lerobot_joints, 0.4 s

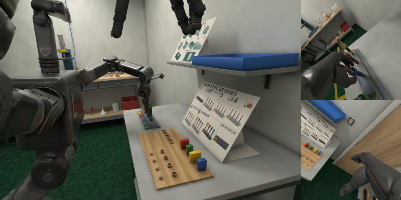R joints 153 72 -84 94 -82 115 -156, 324 -423 498, 0 0 -100, 100 -1 0, 96, tips 15 -12 123, 21 106 124, 4 106 125, -13 107 122, -28 104 102. L joints 116 51 -115 110 78 -108 143, 444 340 148, 1 -1 -100, 0 -100 1, 34, tips 15 -23 125, 24 -71 125, 6 -71 126, -10 -40 66, -21 -39 60. Torso joints 252. Base. Camera 255 -701 462, 19 94 -28, 97 -22 -7
{"right_j1.pos": 152.7, "right_j2.pos": 71.9, "right_j3.pos": -84.4, "right_j4.pos": 93.5, "right_j5.pos": -81.6, "right_j6.pos": 115.4, "right_j7.pos": -156.0, "right_grip.pos": 100, "right_thumb_x.pos": 15.0, "right_thumb_y.pos": -12.0, "right_thumb_z.pos": 123.1, "right_index_x.pos": 21.1, "right_index_y.pos": 105.7, "right_index_z.pos": 124.2, "right_middle_x.pos": 4.0, "right_middle_y.pos": 106.3, "right_middle_z.pos": 125.3, "right_ring_x.pos": -12.5, "right_ring_y.pos": 106.7, "right_ring_z.pos": 121.6, "right_little_x.pos": -28.1, "right_little_y.pos": 104.4, "right_little_z.pos": 102.2, "left_j1.pos": 116.2, "left_j2.pos": 51.4, "left_j3.pos": -115.4, "left_j4.pos": 109.9, "left_j5.pos": 78.5, "left_j6.pos": -107.7, "left_j7.pos": 143.3, "left_grip.pos": 35, "left_thumb_x.pos": 15.1, "left_thumb_y.pos": -22.6, "left_thumb_z.pos": 124.5, "left_index_x.pos": 23.9, "left_index_y.pos": -71.2, "left_index_z.pos": 125.4, "left_middle_x.pos": 6.5, "left_middle_y.pos": -71.1, "left_middle_z.pos": 125.6, "left_ring_x.pos": -9.7, "left_ring_y.pos": -40.3, "left_ring_z.pos": 65.9, "left_little_x.pos": -21.2, "left_little_y.pos": -39.3, "left_little_z.pos": 59.6, "t1.pos": 252.5, "forward.pos": 0.0, "left.pos": 0.0, "turn_left.pos": 0.0}

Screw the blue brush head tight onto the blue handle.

{"right_j1.pos": 152.8, "right_j2.pos": 71.9, "right_j3.pos": -84.4, "right_j4.pos": 93.4, "right_j5.pos": -81.6, "right_j6.pos": 115.5, "right_j7.pos": -156.0, "right_grip.pos": 100, "right_thumb_x.pos": 14.9, "right_thumb_y.pos": -12.0, "right_thumb_z.pos": 123.1, "right_index_x.pos": 21.1, "right_index_y.pos": 105.6, "right_index_z.pos": 124.3, "right_middle_x.pos": 3.9, "right_middle_y.pos": 106.3, "right_middle_z.pos": 125.3, "right_ring_x.pos": -12.6, "right_ring_y.pos": 106.7, "right_ring_z.pos": 121.6, "right_little_x.pos": -28.2, "right_little_y.pos": 104.3, "right_little_z.pos": 102.2, "left_j1.pos": 118.7, "left_j2.pos": 43.3, "left_j3.pos": -122.6, "left_j4.pos": 94.5, "left_j5.pos": 99.4, "left_j6.pos": -110.1, "left_j7.pos": 168.0, "left_grip.pos": 22, "left_thumb_x.pos": 15.2, "left_thumb_y.pos": -28.8, "left_thumb_z.pos": 124.5, "left_index_x.pos": 23.9, "left_index_y.pos": -64.9, "left_index_z.pos": 125.4, "left_middle_x.pos": 6.5, "left_middle_y.pos": -63.6, "left_middle_z.pos": 125.7, "left_ring_x.pos": -9.8, "left_ring_y.pos": -40.4, "left_ring_z.pos": 65.8, "left_little_x.pos": -20.9, "left_little_y.pos": -39.3, "left_little_z.pos": 59.6, "t1.pos": 251.7, "forward.pos": 0.0, "left.pos": 0.0, "turn_left.pos": 0.0}
